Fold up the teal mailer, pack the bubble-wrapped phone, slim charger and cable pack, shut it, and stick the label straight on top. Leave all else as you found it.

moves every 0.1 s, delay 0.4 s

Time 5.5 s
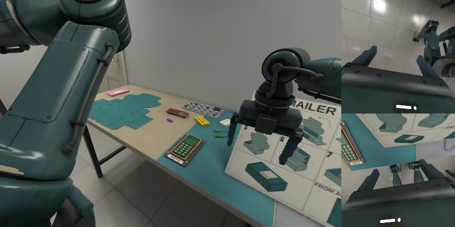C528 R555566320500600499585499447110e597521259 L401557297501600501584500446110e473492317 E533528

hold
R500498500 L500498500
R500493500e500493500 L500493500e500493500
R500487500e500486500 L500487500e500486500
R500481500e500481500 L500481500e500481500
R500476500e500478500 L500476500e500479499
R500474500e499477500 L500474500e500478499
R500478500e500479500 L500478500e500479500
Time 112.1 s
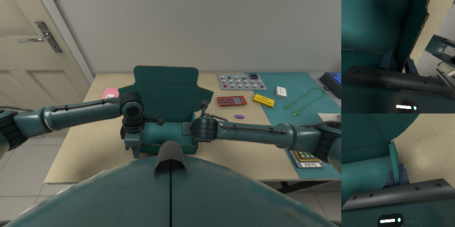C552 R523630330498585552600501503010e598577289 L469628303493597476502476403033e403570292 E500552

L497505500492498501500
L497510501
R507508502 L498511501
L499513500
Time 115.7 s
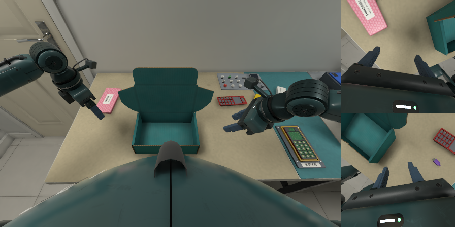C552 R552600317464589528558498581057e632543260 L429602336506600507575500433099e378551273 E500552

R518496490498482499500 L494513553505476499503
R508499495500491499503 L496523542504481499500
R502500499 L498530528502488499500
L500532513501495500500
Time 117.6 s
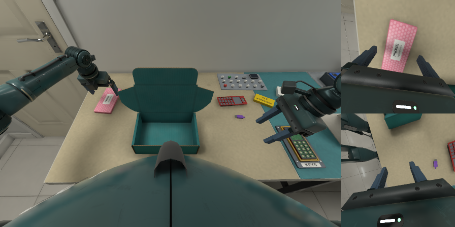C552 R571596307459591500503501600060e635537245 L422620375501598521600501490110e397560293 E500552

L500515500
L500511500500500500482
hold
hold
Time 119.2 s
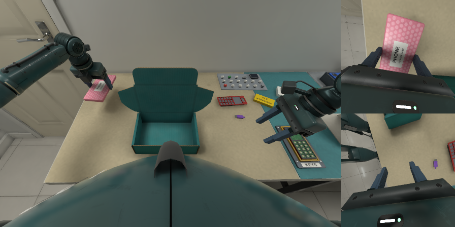C552 R571596307459591500503501600060e635537245 L422607372502598521599501486084e394556291 E500552

L503494444499512500500e475488461
L511495450499512500500e483490470
L520496457500512500500
L532498465499511500500
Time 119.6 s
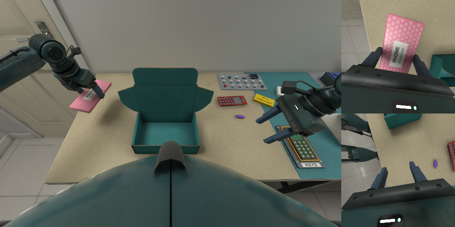C552 R571596307459591500503501600060e635537245 L422601350505598521596502470084e381553278 E500552

L542499473499510500500
L551500479499510500500
L556500484499510499500
L559500486500510499500
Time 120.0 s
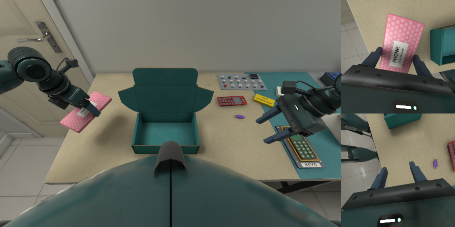C552 R571596307459591500503501600060e635537245 L428599329508598519589502454084e373548264 E500552

L559500485500510500500e532514540
L559500485500510500500
L556500486499509499500
L545499488499507499500
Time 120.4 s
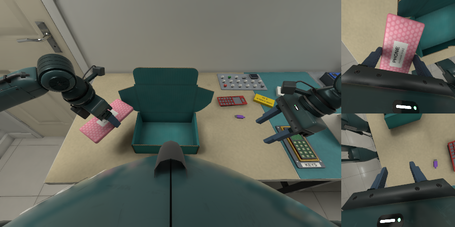C552 R571596307459591500503501600060e635537245 L450599320511598517581501441084e378553273 E500552

L532499491500506500500
L517499496
L505500499
L500500500
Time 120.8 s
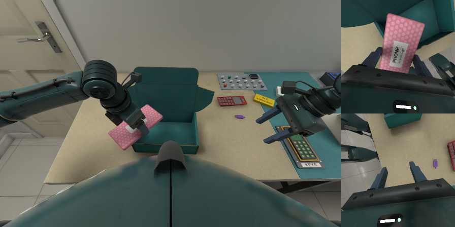C552 R571596307459591500503501600060e635537245 L475599314513598515572501430084e394560290 E500552

hold
L501500500500501500500
L505502503500508500500
L511504507500516500500
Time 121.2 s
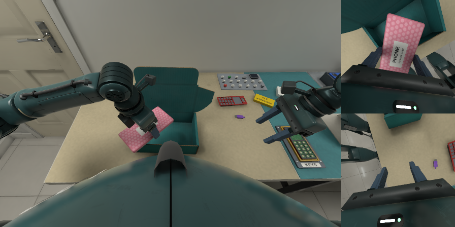C552 R571596307459591500503501600060e635537245 L481599313514598515569501427084e401562295 E500552

L518506510500526499500
L522509513500533499500
L523511514500535500500
L521514513500533500500
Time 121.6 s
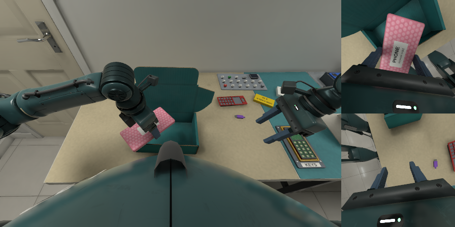C552 R571596307459591500503501600060e635537245 L483600314515598513562501422084e402562296 E500552

L516522509500525500500
L511532506500517500500
L505541503500509500500
L501545501
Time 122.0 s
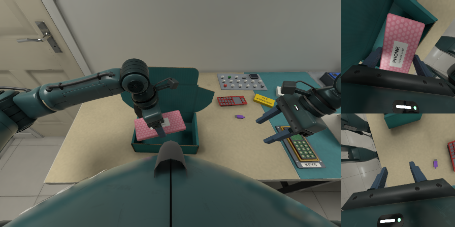C552 R571596307459591500503501600060e635537245 L492605319519598504519500402084e408562299 E500552

L499539500
L500528500501500500512e501509496
L500515500e500503499
hold
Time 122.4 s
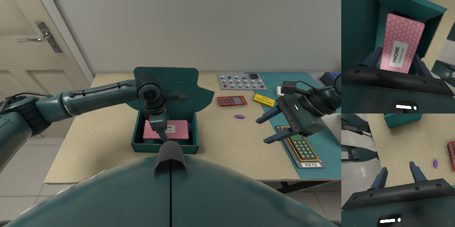C552 R571596307459591500503501600060e635537245 L496620322519598499497500400084e414567300 E500552

hold
hold
hold
R506500502499509499500 L500486500
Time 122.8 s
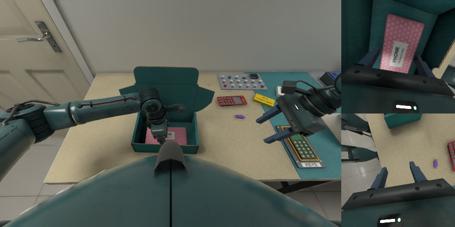C552 R571596307459591500503501600060e635536245 L496630322520598500496500400096e415571298 E500552

R512500506497519498500 L500471500
R518501509497529498500 L501455500
R523502511496537497503 L497447498499500499496
R526502512496541497500 L481456493499500498500
R527502512496542496503 L463473488500500497494
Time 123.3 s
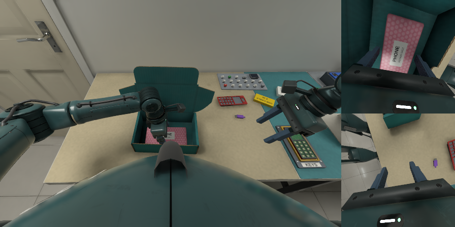C552 R572596307459591502508502600060e636536244 L496628322520598500497500400096e414570298 E500552

R526501511495542496500 L450485483500500496500
R527501511495542496500 L444490481500500496494e443486460
R527502511496542497500 L442492480500500496500
R527502510496542497500 L442492480499500496494
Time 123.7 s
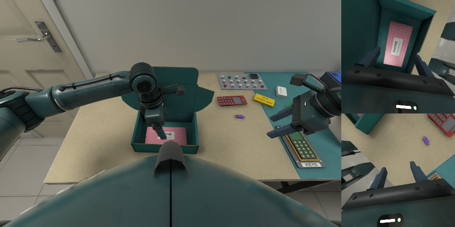C552 R581597312468593516557506582063e636534239 L493608320521598499497500400092e409562300 E500552

R527502509496542496500 L442493480499501496500
R526502508496541496503 L442492481500501496495
R521501506496533497500 L442492480500500496500
R515501504497524498500 L442492480499500495494
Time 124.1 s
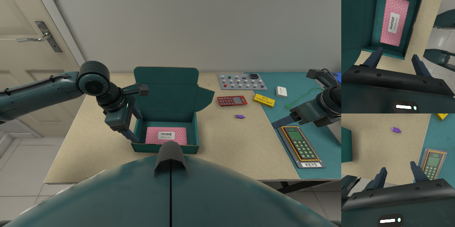C552 R593597317487596524595505532065e636534238 L470603312527596500497501400080e386557283 E500552

R508500502499513499500 L442492480499500495500
L444492481500500496497
L454493484500500497500
L467495489
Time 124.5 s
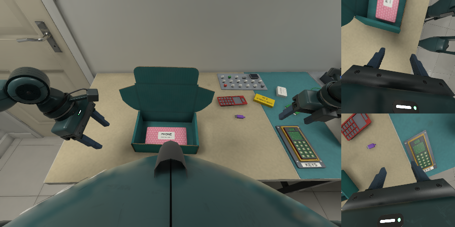C552 R604598321506598519597499474068e636536243 L445599303534594499497501400069e369544255 E500552

L483498495500501499500
L495500498
hold
hold
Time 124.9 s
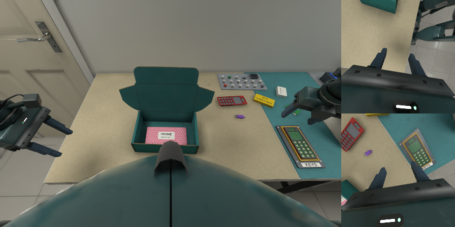C552 R606598321509598518593498463068e635537245 L422596295541591499497500400060e367528230 E500552

hold
B505495500
B514487500
B524479500
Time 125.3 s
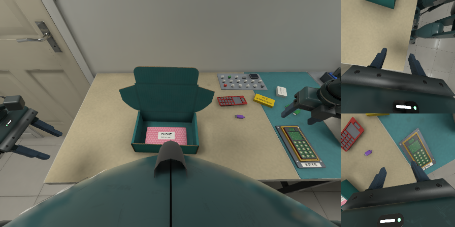C552 R606598321509598518593498463068e635537245 L417595294542591499497500400060e367526227 E500552

R502503502 B531474500
B535471500
B534472500
B530475500
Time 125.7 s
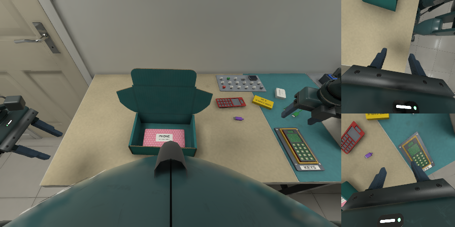C552 R606598321509598518593498463068e635537244 L417595294542591499497501400060e366526226 E500552

B523481500
B513489500
hold
hold
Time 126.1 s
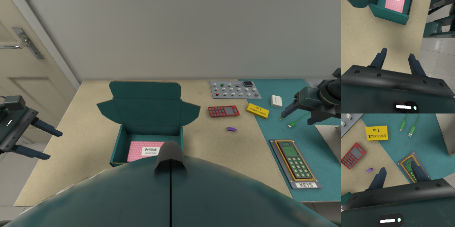C552 R606599321509598518593498463068e634537243 L417595293541591499497500400060e365526225 E500552

hold
hold
hold
hold
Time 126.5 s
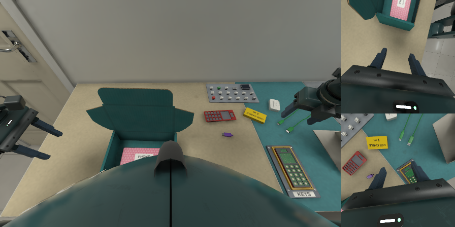C552 R606598321509598518593498463068e635537245 L417595294541591499497500400060e367526227 E500552

R505502511
R511505524
R516507537
R521508546
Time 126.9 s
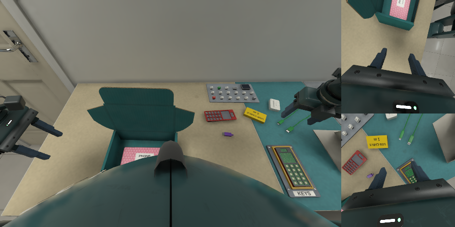C552 R606598321509598518593498463068e635537245 L417595294541591499497500400060e367526227 E500552

R523509551
R523510552
R523510551
R522511549
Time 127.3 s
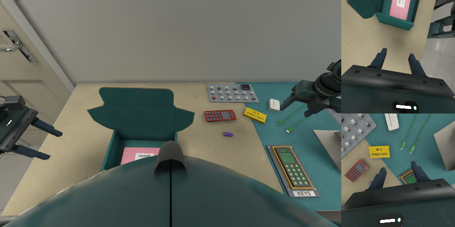C552 R612601333509598517593498463068e634539252 L417595294541591499497500400060e367526227 E500552

R518520540e478509536
R513529528
R507531515
R502528505
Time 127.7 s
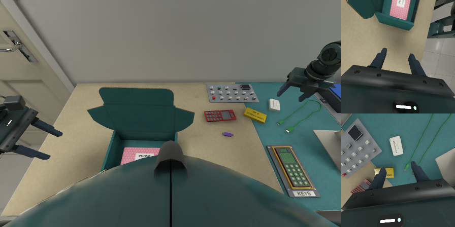C552 R622605356508598517593498463068e628546270 L417595294541591499497500400060e367526227 E500552

R501517500
hold
R500500500
hold
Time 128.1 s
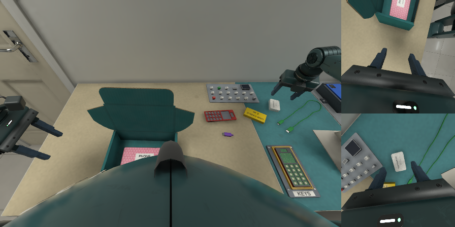C552 R626617366509598517593498464068e619551282 L417595294541591499497500400060e367526227 E500552

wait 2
R501510501500499500500
R502520501500498500492
R502523501500498500500
R501519501500499500492
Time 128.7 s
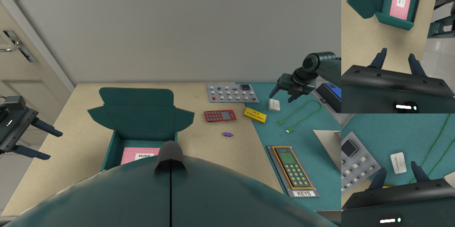C552 R626620366509598518593498464068e618553282 L417595294541591499497500400060e367526227 E500552

R500515500
R500510500500500500481
hold
hold
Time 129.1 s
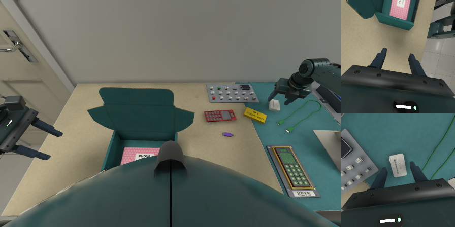C552 R627627367509598518594498466060e616555284 L417595294541591499497500400060e367526227 E500552

hold
hold
hold
R499499500
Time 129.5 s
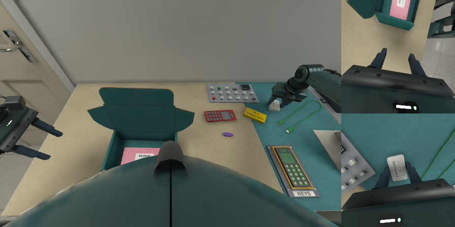C552 R627632367508598518594498466042e615558284 L417595294541591499497500400060e367526227 E500552

hold
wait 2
R500489500
R500477500
R500464499
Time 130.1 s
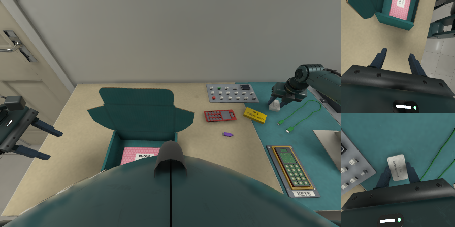C552 R627631367508598518594498466041e615557284 L417595294541591499497500400060e367526227 E500552

R499456499e511480493
R496455496500499500500e512479491
R490461492500498500500
R477473483500496500500
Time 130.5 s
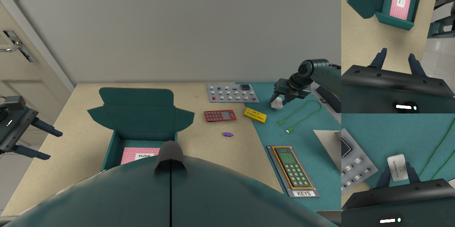C552 R627625366509598518594498466041e616556283 L417595294541591499497500400060e367526227 E500552

R465483475500493500500
R457492468499491501500
R452496465499491501500
R450498463500491500500
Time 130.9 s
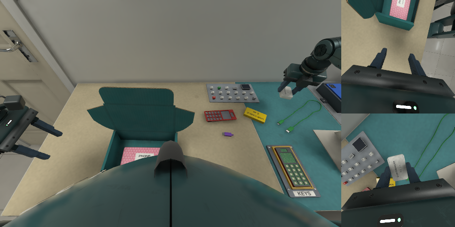C552 R623606364508598519595498468041e622547279 L417595294541591499497500400060e367526227 E500552

R449498462500490500500
R449498462499490501500
R449499463499491501500e502496496
R449499465499491501500e500498501
